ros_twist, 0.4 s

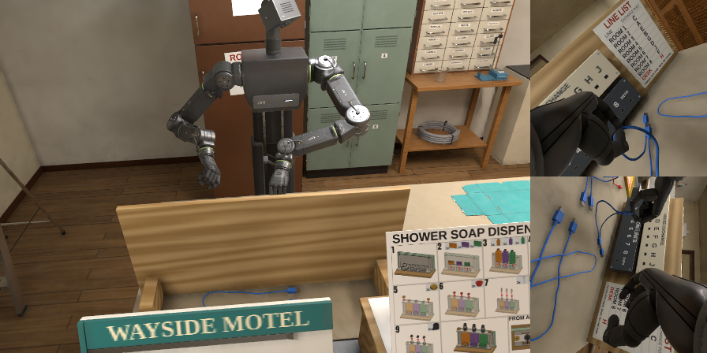R 465 -304 186, 56 -47 -68, 65 76 0, 16, tips 14 19 91, 14 59 91, 5 37 63, -8 34 56, -18 33 51. L 536 -54 154, 30 -11 -95, -89 33 -32, 0, tips 14 -33 91, 16 -44 92, 6 -38 53, -8 -37 46, -18 -36 42. Base. Camera 1705 -142 1019, -84 4 -54, 7 100 -4

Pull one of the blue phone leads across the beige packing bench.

right_twist: {linear: {x: 0.000, y: 0.000, z: 0.000}, angular: {x: 0.00, y: 0.00, z: 0.00}}
right_gripper: {position: 0.016}
right_thumb: {thumb_x: 0.000, thumb_y: 0.000, thumb_z: 0.000}
right_index: {index_x: 0.000, index_y: 0.000, index_z: 0.000}
right_middle: {middle_x: 0.000, middle_y: 0.000, middle_z: 0.000}
right_ring: {ring_x: 0.000, ring_y: 0.000, ring_z: 0.000}
right_little: {little_x: 0.000, little_y: 0.000, little_z: 0.000}
left_twist: {linear: {x: -0.143, y: 0.054, z: -0.137}, angular: {x: 0.10, y: 0.30, z: 0.00}}
left_gripper: {position: 0.001}
left_thumb: {thumb_x: 0.000, thumb_y: 0.001, thumb_z: 0.000}
left_index: {index_x: 0.000, index_y: 0.000, index_z: 0.000}
left_middle: {middle_x: 0.000, middle_y: 0.000, middle_z: 0.000}
left_ring: {ring_x: 0.000, ring_y: 0.000, ring_z: 0.000}
left_little: {little_x: 0.000, little_y: 0.000, little_z: 0.000}
cmd_vel: {linear: {x: 0.000, y: 0.000}, angular: {z: 0.000}}
